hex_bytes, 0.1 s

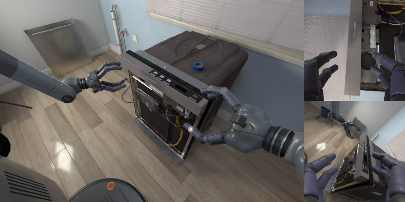R 151 347 264, -55 42 73, 45 -58 68, 101, tips 22 -60 175, 22 60 176, -22 61 176, -22 -60 176. L -178 467 607, 95 -2 32, 3 100 -2, 97, tips 22 58 176, 22 -58 176, -22 -58 176, -22 58 176. Camera 1286, -1 75 67, 100 1 0

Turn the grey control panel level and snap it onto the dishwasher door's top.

done
